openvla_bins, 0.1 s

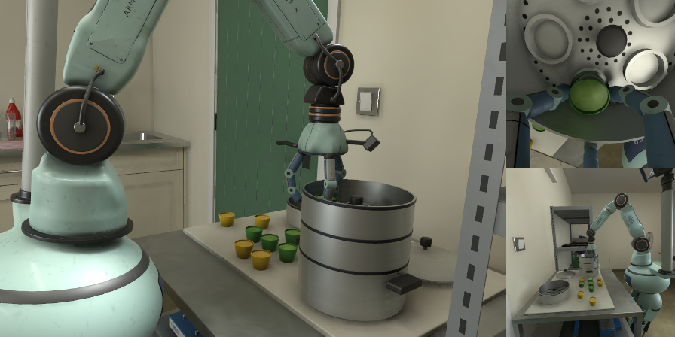R 129 58 764, -3 98 19, -77 10 -63, 54, tips 0 -34 146, 25 16 148, -35 20 146. Base. Camera 394, 3 -98 -19

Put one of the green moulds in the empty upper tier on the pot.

128 127 128 128 128 128 101 128 126 127 130 129 128 127 129 128 128 128 128
